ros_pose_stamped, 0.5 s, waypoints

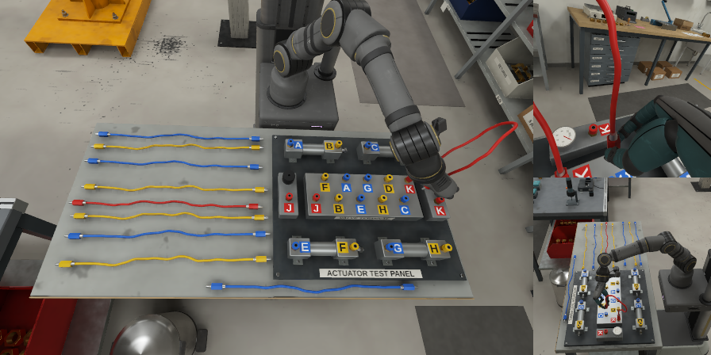R 509 306 967, -38 33 -87, 74 67 -7, 2, tips 13 28 104, 13 49 105, 5 38 53. Base. Camera 755 -112 1482, -44 5 -89, 0 100 5
pose: {position: {x: 0.5093, y: 0.3065, z: 0.9675}, orientation: {x: -0.402, y: -0.878, z: -0.073, w: 0.249}}
gripper: {position: 0.0022}
thumb: {thumb_x: 0.0128, thumb_y: 0.0285, thumb_z: 0.1037}
index: {index_x: 0.0134, index_y: 0.0487, index_z: 0.1047}
middle: {middle_x: 0.0054, middle_y: 0.0379, middle_z: 0.0526}
base: {forward: 0.0000, left: 0.0000, turn_left: 0.000}

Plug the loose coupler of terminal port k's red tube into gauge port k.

pose: {position: {x: 0.5167, y: 0.3873, z: 0.9248}, orientation: {x: -0.270, y: -0.878, z: -0.125, w: 0.375}}
gripper: {position: 0.0000}
thumb: {thumb_x: 0.0159, thumb_y: 0.0526, thumb_z: 0.0920}
index: {index_x: 0.0183, index_y: 0.0247, index_z: 0.0926}
middle: {middle_x: 0.0053, middle_y: 0.0373, middle_z: 0.0532}
base: {forward: -0.0001, left: 0.0001, turn_left: 0.000}
